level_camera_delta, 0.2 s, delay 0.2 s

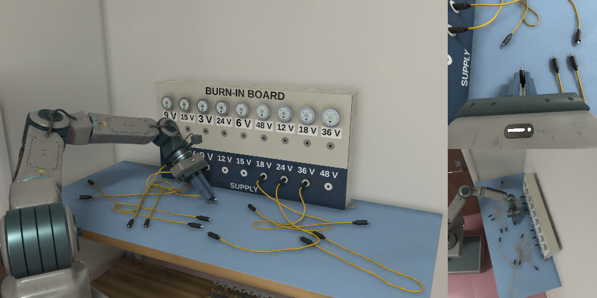R -54 507 1218, 57 76 -32, -49 0 -87, 11. Base. Camera 545, -1 29 96, 100 2 0

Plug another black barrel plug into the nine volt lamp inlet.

R443456495499451500489 B500500500
